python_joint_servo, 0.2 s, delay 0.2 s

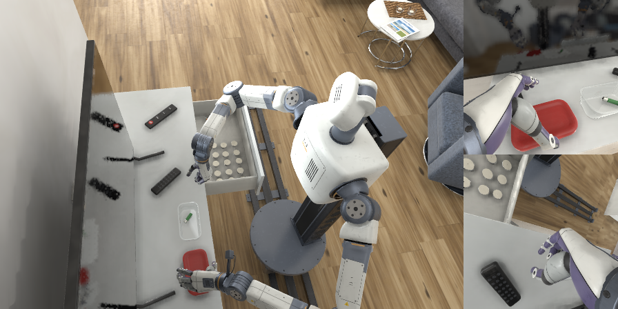R joints 39 49 -51 112 -117 83 79, 497 -215 305, 63 -11 -77, -62 52 -58, 17, tips 15 24 125, 15 70 125, 7 43 74, -9 40 66, -21 39 60. L joints 48 56 -72 101 46 -23 65, 581 160 311, 9 -58 -81, -99 4 -14, 96, tips 15 19 119, 21 -114 121, 4 -113 121, -12 -114 118, -28 -111 98. Torso joints 712. Base. Camera 614 446 1568, -21 -49 -85, -95 31 6
right.servo_j([0.681, 0.849, -0.892, 1.959, -2.050, 1.446, 1.377])
right.gripper.move(0.017)
right.move_thumb(0.015, 0.024, 0.125)
right.move_index(0.015, 0.070, 0.125)
right.move_middle(0.007, 0.043, 0.074)
right.move_ring(-0.009, 0.040, 0.066)
right.move_little(-0.021, 0.039, 0.060)
left.servo_j([0.840, 0.970, -1.262, 1.763, 0.802, -0.402, 1.133])
left.gripper.move(0.096)
left.move_thumb(0.015, 0.019, 0.119)
left.move_index(0.021, -0.114, 0.121)
left.move_middle(0.004, -0.113, 0.121)
left.move_ring(-0.012, -0.114, 0.118)
left.move_little(-0.028, -0.111, 0.098)
torso.move(0.712)
base.move(0.000, 0.000, 0.000)

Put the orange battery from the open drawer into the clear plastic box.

right.servo_j([0.509, 1.131, -0.955, 2.129, -2.311, 1.343, 1.303])
right.gripper.move(0.018)
right.move_middle(0.007, 0.043, 0.073)
right.move_ring(-0.009, 0.040, 0.065)
left.servo_j([0.840, 0.970, -1.262, 1.763, 0.802, -0.403, 1.133])
left.move_thumb(0.015, 0.020, 0.118)
left.move_index(0.021, -0.116, 0.119)
left.move_ring(-0.012, -0.114, 0.117)
left.move_little(-0.029, -0.111, 0.097)
